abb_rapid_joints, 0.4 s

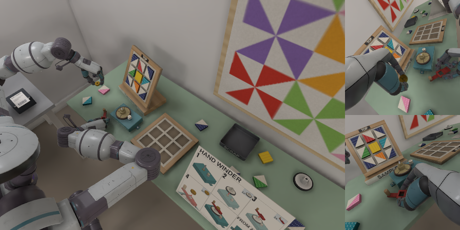R joints 111 -1 -100 126 15 -115 168, 515 283 27, 47 62 -63, 81 -59 1, 14, tips 21 34 153, 23 82 155, 9 55 79. L joints -1 90 54 121 102 -68 -5, 590 409 186, 0 0 -100, -80 60 0, 12, tips 22 -35 153, 23 -79 155, 9 -56 78. Torso joints 292. Base. Camera 423 -568 1099, 33 48 -81, 80 -60 -2
T_ROB_R: MoveAbsJ [111.1,-1.2,-99.9,126.0,15.4,-115.3,168.1], vmax, fine, tool0;
T_ROB_R: g_MoveTo 14.2;
T_ROB_R: Set_thumb [21.1,33.9,152.6];
T_ROB_R: Set_index [23.0,81.6,154.7];
T_ROB_R: Set_middle [9.0,55.3,78.6];
T_ROB_L: MoveAbsJ [-0.7,89.9,53.9,121.0,102.0,-68.0,-5.0], vmax, fine, tool0;
T_ROB_L: g_MoveTo 12.0;
T_ROB_L: Set_thumb [22.0,-35.3,152.6];
T_ROB_L: Set_index [23.2,-79.3,154.6];
T_ROB_L: Set_middle [9.0,-55.9,78.5];
Set_torso [291.5];
Set_base [0.0,0.0,0.0];

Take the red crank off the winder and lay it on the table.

T_ROB_R: MoveAbsJ [109.1,-1.0,-99.6,125.5,14.2,-115.5,166.6], vmax, fine, tool0;
T_ROB_R: g_MoveTo 16.7;
T_ROB_R: Set_thumb [20.7,31.8,152.7];
T_ROB_R: Set_index [22.9,83.1,154.2];
T_ROB_R: Set_middle [9.0,55.4,78.5];
T_ROB_L: MoveAbsJ [-0.7,89.9,53.9,120.9,102.0,-67.9,-5.1], vmax, fine, tool0;
T_ROB_L: g_MoveTo 0.0;
T_ROB_L: Set_thumb [23.5,-47.4,149.7];
T_ROB_L: Set_index [25.1,-66.5,150.9];
T_ROB_L: Set_middle [9.0,-55.5,78.9];
